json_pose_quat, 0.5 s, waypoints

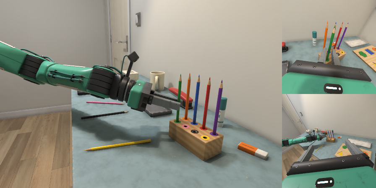R 507 -474 1104, 73 65 -22, 65 -76 -7, 110. L 798 -106 883, 85 -46 -25, -48 -88 0, 18. Camera 552 -484 1050, 34 89 -30, 93 -36 0
{"right": {"position": [0.507, -0.474, 1.104], "rotation": [0.244, -0.739, -0.251, -0.576], "gripper": 0.110}, "left": {"position": [0.798, -0.106, 0.883], "rotation": [0.151, 0.766, -0.195, 0.594], "gripper": 0.018}}

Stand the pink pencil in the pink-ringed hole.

{"left": {"position": [0.776, -0.084, 0.882], "rotation": [0.150, 0.771, -0.195, 0.587]}}
